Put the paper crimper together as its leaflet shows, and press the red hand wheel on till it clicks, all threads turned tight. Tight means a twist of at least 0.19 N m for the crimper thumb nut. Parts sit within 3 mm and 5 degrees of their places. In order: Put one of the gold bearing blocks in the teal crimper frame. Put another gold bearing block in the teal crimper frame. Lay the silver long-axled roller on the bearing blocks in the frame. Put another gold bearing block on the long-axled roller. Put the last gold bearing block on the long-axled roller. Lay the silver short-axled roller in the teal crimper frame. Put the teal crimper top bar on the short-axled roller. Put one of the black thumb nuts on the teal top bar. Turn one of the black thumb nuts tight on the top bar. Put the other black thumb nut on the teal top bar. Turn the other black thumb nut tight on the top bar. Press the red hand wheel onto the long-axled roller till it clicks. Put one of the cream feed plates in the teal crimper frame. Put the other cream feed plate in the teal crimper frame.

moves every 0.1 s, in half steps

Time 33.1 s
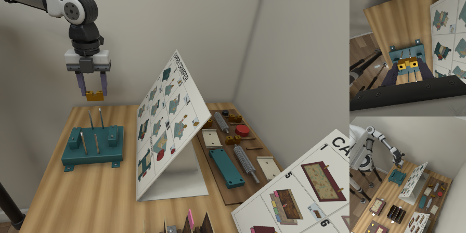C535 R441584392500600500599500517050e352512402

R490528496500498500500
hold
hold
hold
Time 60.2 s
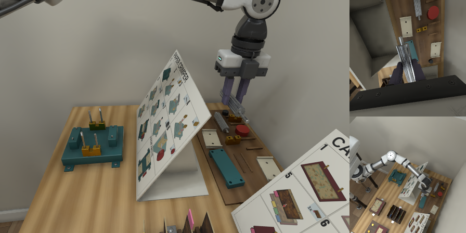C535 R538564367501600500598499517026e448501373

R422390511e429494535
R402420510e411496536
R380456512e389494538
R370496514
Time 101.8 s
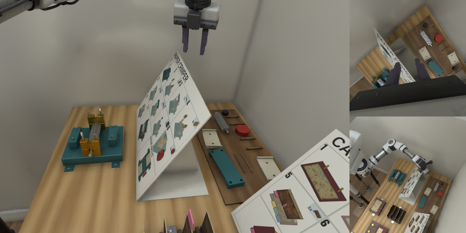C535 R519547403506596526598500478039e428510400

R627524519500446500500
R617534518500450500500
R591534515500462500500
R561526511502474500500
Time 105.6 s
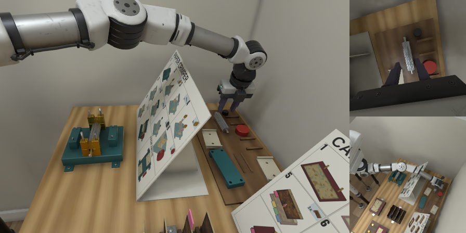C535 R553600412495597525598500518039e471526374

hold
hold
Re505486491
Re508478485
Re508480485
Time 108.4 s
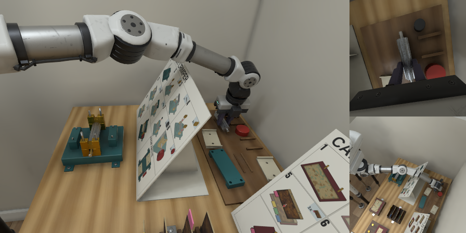C535 R554613411496597525598500518026e473533371

R498402502500506500500
R490382499500512500500
R478368495500526500500
R465368492500538500500
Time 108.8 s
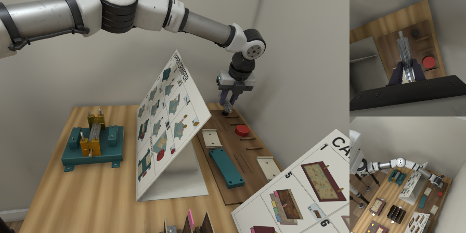C535 R551589411499597526600499505026e466518378

R451372488498554500500
R442380483498566502500e397420552
R434386480498574502500e384458563
R430388479498578500500e382484562
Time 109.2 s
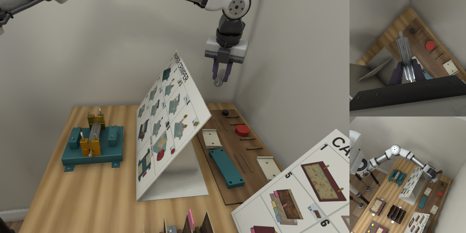C535 R539565407511597524591500459026e446502389

R426388479498582500500e385494555
R420394476498584500500e392508547
R409410473498586500500e388518543
R393432469500588500500e381518534
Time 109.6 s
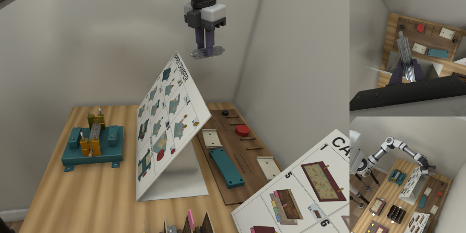C535 R521545402522596514553500415026e422502399

R379464465500588500500
R372490462498588500500
R372516460498586502500
R374536461498586502500e382554506
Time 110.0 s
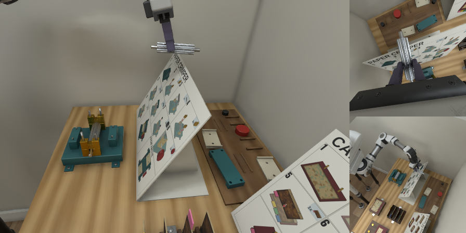C535 R496544394526596500494501400026e396509404

R380554463498584502500
R383566464498584500500
R385574464498582500500
R387578466498582502500
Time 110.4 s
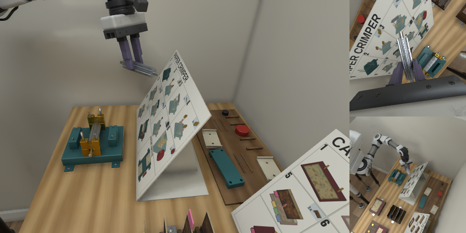C535 R472558387521597486441501420026e375524403

R385578466498582502500
R387578466498582502500
R391582469498580500500
R401588472498572500500e427540455
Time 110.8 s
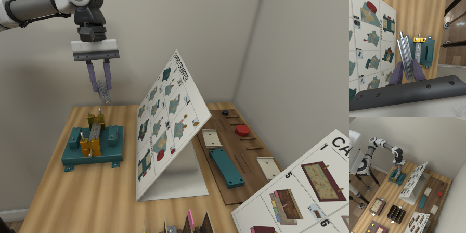C535 R449575381510597477407501464026e358540396

R430602477498552502500e438530460
R459610487500530502500e465534472
R487592492
R496566498
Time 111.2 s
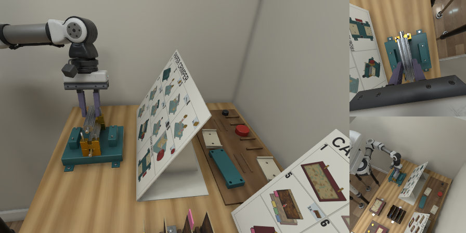C535 R442595379504597475402500482026e349548390

R500530500
hold
hold
hold
R500502500498500500500
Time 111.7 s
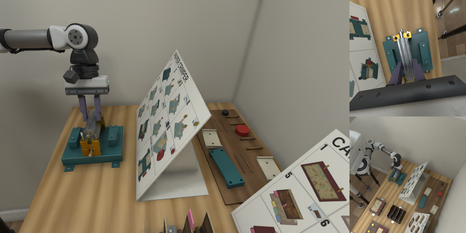C535 R441597379504597475402500482026e349549389

R500506500
R502510500
R502510500
R500510500
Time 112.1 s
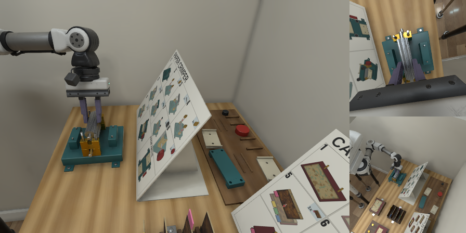C535 R442599379504597474402500482026e349550389

R500510500
R500510500
R500510500
R500512500
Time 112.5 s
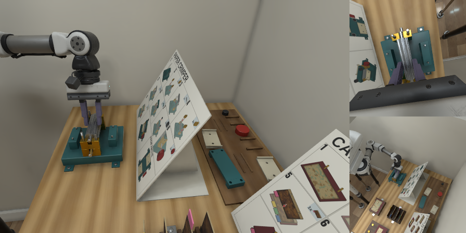C535 R442602379504597474402500482026e349551388

R500512500
R500508500
hold
hold
R500500500500500500512
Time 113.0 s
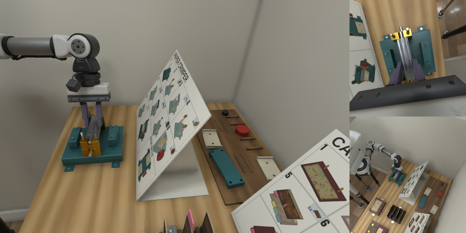C535 R442603379504597474402500482026e349552388

hold
hold
hold
hold
hold
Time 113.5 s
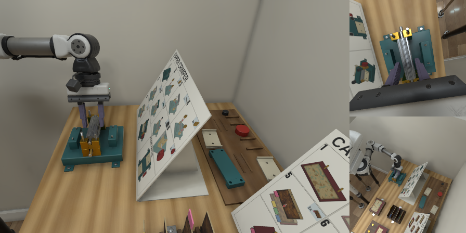C535 R442603379504597475402500482038e349552388

R500474500
R502442500
R510408499
R527392495502500500504
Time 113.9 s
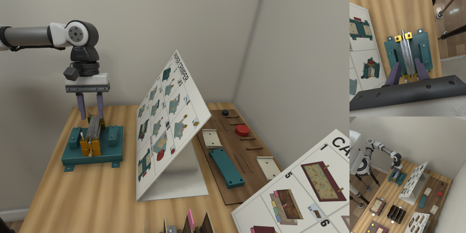C535 R442593379505597475402500482038e350547390

R552390490504500500500
R576398485504498500508
R599416480506496503500
R612432477508496503506
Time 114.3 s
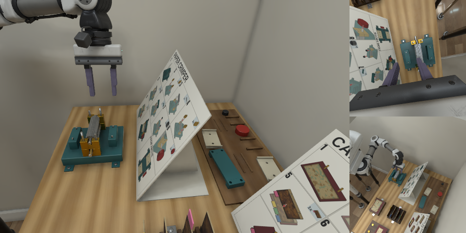C535 R457572376504598478402500480046e366533400

R620442474508498501500
R622446474508498501504
R622446474508496501500
R620446476508496501504
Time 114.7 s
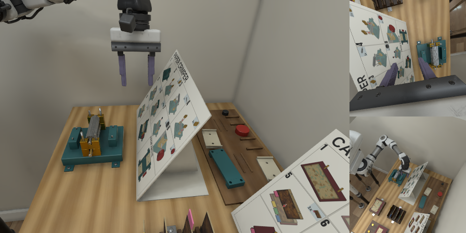C535 R481560371503599484402499479055e395520406

R620446476510496501500
R622448476510496501503
R624456477510496501500
R626466475508496501500
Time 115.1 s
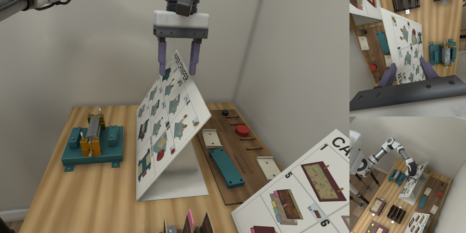C535 R506549366502600490403499476062e422510402

R630484475510498501500
R630504475510498501500
R626524477510496501500
R615536480510496499500
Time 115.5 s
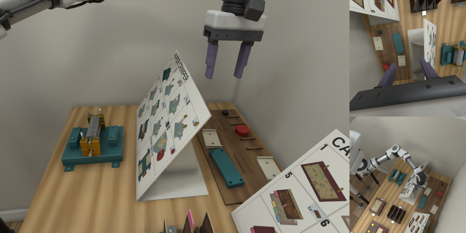C535 R532548360500600496403499474062e448507390

R588534484508498499500
R560526489
R531516498
hold
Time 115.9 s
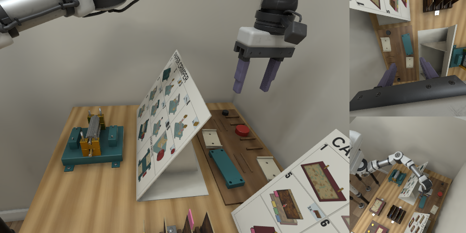C535 R546553357500600499404500473062e460509381

hold
R500502500502500500500
hold
R500500500
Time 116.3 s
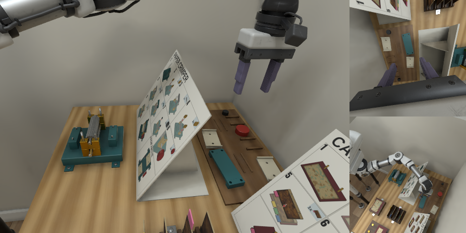C535 R546553358500600500404500473062e460509381

hold
R500506498
R503522490500502500500e502498498
R508544483500504502500e507496493
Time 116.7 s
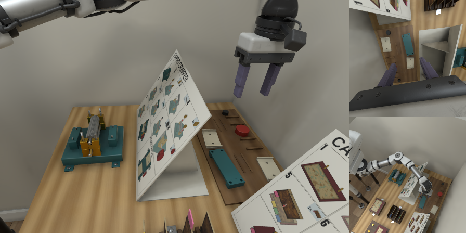C535 R546556357500600500404500474062e460509381

R511564477498506502500e509494489
R509584475498506502500e512490485
R507598479e512488483
R502604484e512486481
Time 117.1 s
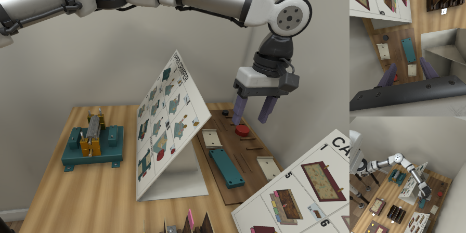C535 R548574352499600499403498477062e463507378

R497606496498500500500e512486481
R491600507e510484483
R488588517500496500500e508484483
R487574523502494498500e506488487
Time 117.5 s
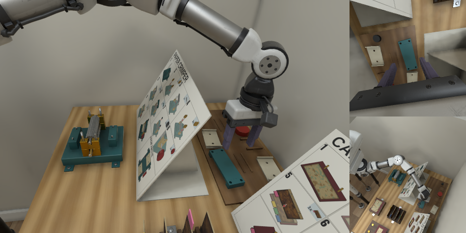C535 R547594354498600499403498475062e465504374

R489556523e503490490
R491538521500496498500e503494494
R495520511e500494496
R497508506
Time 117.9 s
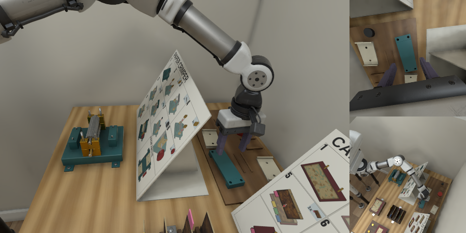C535 R545601357500600500404500473062e466503373

hold
hold
hold
R500522498e501518506
R500546498502500498500e504542515
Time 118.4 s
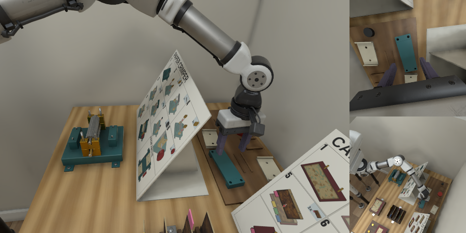C535 R545602357500600500404500473062e466504373

R500566500e506562521
R502568500e508562515
R502556500500498500500
R500536498
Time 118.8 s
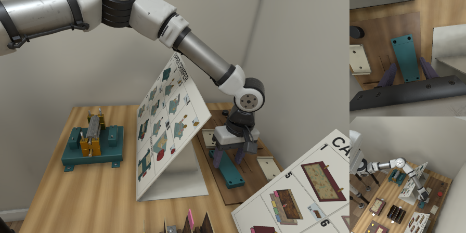C535 R546615358500600500404500472062e467516376

R500516500
hold
hold
R500500500500500500476
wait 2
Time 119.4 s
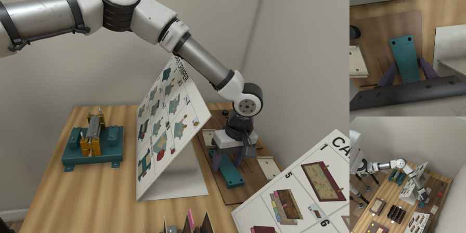C535 R546617358500600501404500472062e468517376

hold
hold
hold
hold
hold
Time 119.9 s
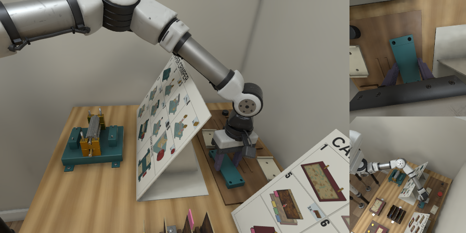C535 R546617358500600500404500472050e468517376

R500472500
R500440500
R502400500e476462513
R500378500e472454513
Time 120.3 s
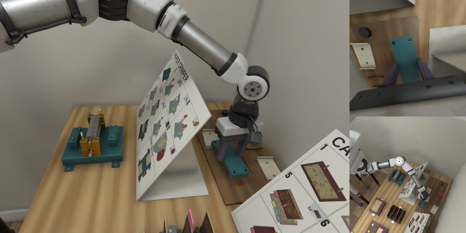C535 R546603357500600501404501472049e465512377

R502366502e471450511
R500362502e471456511
R490362503e468472518
R479364506500502500500e463484526
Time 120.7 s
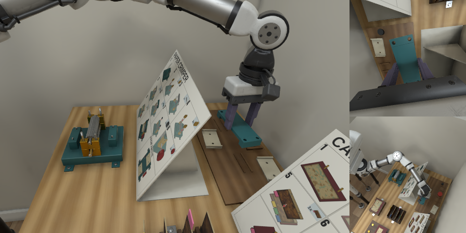C535 R544575358500600501404501472049e459503380

R465368508e458494533
R450374510500502500500e454494535
R434382514e442476531
R419396516500502502500e431476534
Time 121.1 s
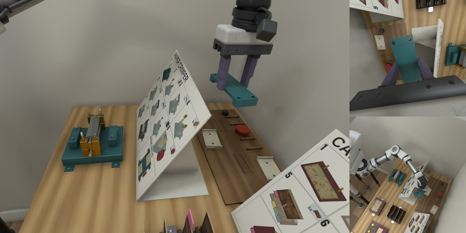C535 R533550360501600501404501474049e449500386

R397426518500504502500e416490544
R379464522
R370506525500504500500
R372536523
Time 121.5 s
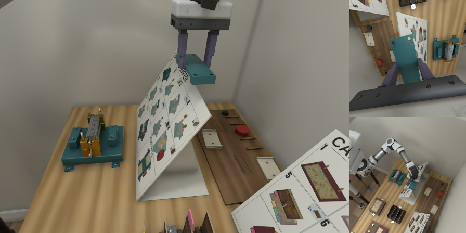C535 R509545364501600502403502476049e428498396

R377558519498504502500
R381568520
R385574518498502502500
R385574518498502502500
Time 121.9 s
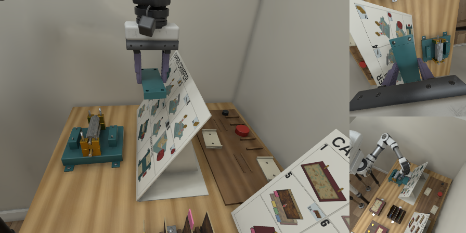C535 R485559368501600501402501478049e404505403

R385572518498504500500
R385572518500504500500e372536495
R385572518e371524480
R385570518500502502500e371528470
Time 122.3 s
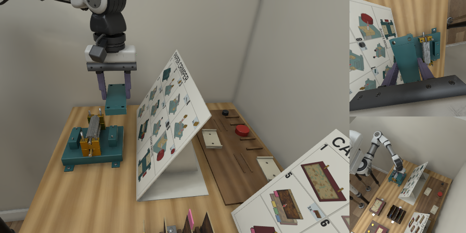C535 R461574373501600501402501480049e378513402

R389568519500504502500e374540463
R399566518e384538456
R430558512500502500500
R463548506
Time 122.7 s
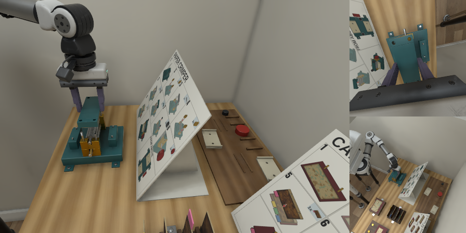C535 R443587375501600500402501482049e355520394

R488528503
R496510500
hold
hold
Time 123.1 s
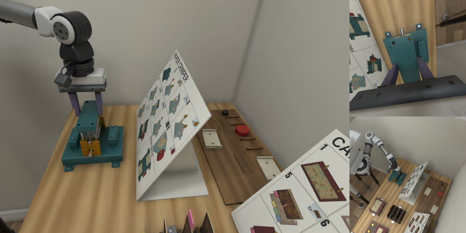C535 R442590376500600500402500482049e354522393

hold
R502502500
R500506500
R500510500
R500510500
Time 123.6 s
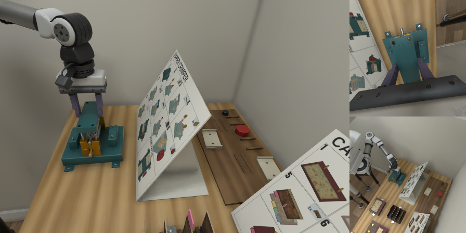C535 R442591376500600500402500482049e354523393

R500510500
R500510500
R500510500
R500508500
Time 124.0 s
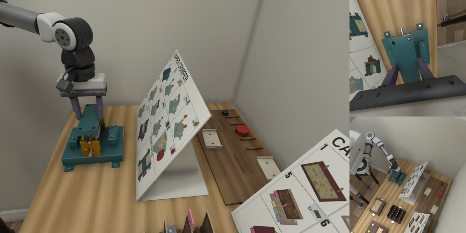C535 R442593376500600500402500482049e354524393

R500510500
R500510500
R500510500
R500508500
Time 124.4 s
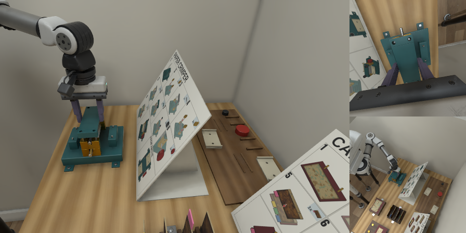C535 R442595376500600500402500482049e354525394

R500510500
R500510500
R500510500
R500510500500500500512
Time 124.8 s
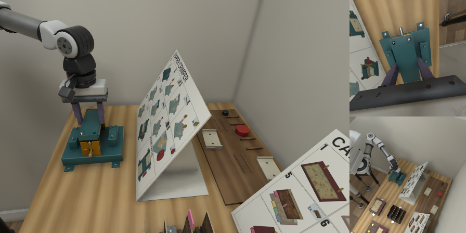C535 R442598376500600500402500482049e354526394

hold
hold
hold
hold
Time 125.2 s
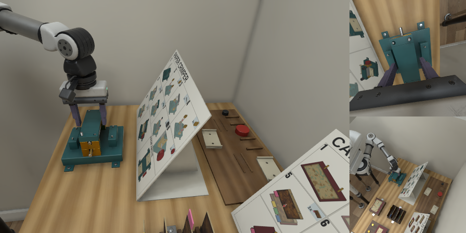C535 R442598376500600501402500482061e355526394

hold
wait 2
R502472498500498500500
R508442499500492502497
R524412499500478504500
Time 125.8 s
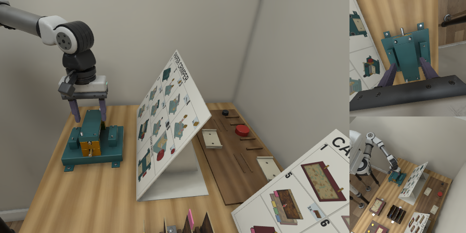C535 R443593376500600501402500480061e355523394

R545396497501460506500
R572398490501438508500
R594412487503420512494
R611430485502406514500e648428526
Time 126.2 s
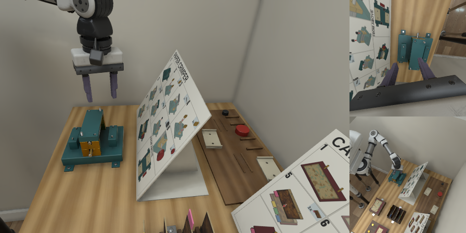C535 R456573374494600500418495443052e373508399

R619440484502398514496e651458520
R621446482505396513500e646474510
R621446482505394513496e641486501
R621446482504394515500e631476486
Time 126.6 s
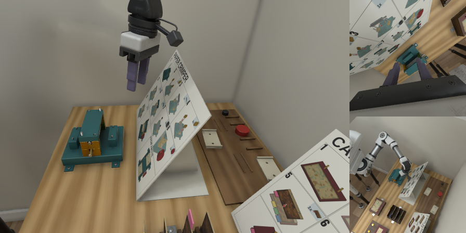C535 R481561371486599495478492403044e403501402

R623448481504394515497e624478477
R623450481504396515500e617476466
R625454481503396512500e612500469
R627466481501396510500e605508466
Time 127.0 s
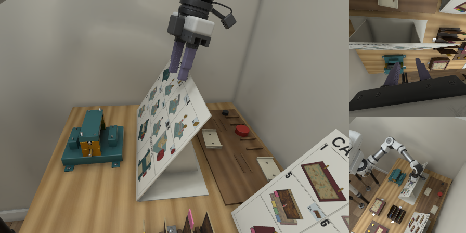C535 R506550366483597485550495414041e428498396

R629480479499394510497e597508461
R631496480495394509500
R633510480493394507500
R631526482492398503500
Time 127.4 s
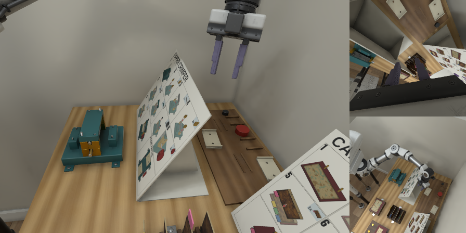C535 R533548362492595471596499471038e448500387

R623532485494406501500
R598528490494426501500
R567520494496448502500
R534512498498472500500
